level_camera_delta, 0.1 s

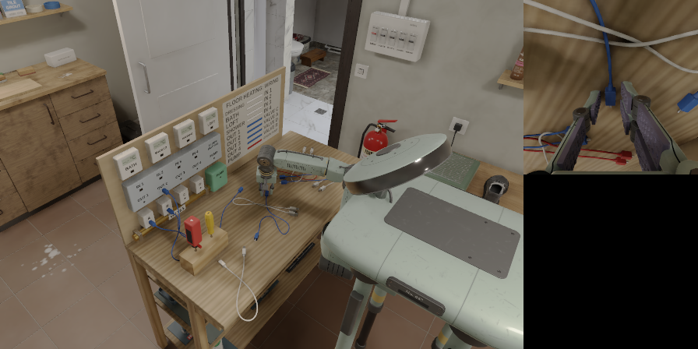R 34 1083 1267, 2 97 26, -100 0 9, 27. Base. Camera 1919, 1 62 79, 100 -1 0

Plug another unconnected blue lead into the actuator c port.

R500509500500500500500
